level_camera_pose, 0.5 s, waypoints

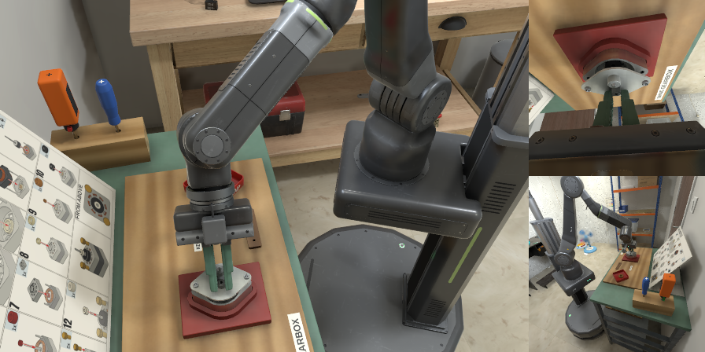R -68 619 360, 8 83 -55, 99 0 14, 11. Base. Camera 1564, 0 73 68, 100 0 0
R483655340508583445599500514011 B500500500

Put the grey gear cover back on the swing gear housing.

R483659340508583445599500514026
